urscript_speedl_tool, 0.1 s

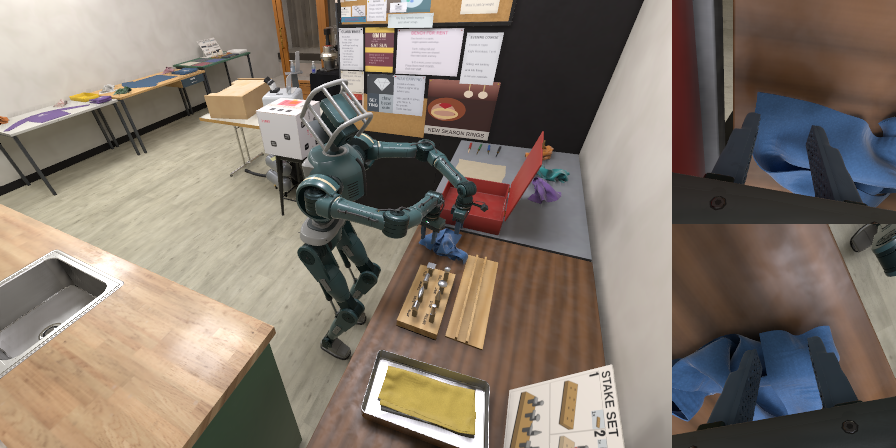R 345 947 1096, 0 100 0, -70 0 71, 40. L 498 953 1160, 0 100 -1, -56 -1 -83, 41. Base. Camera 1005, -4 61 79, 100 7 0

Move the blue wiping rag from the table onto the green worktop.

speedl(in_tool([0.001, -0.004, 0.021, 0.00, 0.00, 0.35]), a=5) # right
rq_move(161) # right
speedl(in_tool([0.010, -0.003, 0.039, 0.03, -0.01, -0.15]), a=5) # left
rq_move(161) # left
set_base([0.000, 0.000, 0.00])
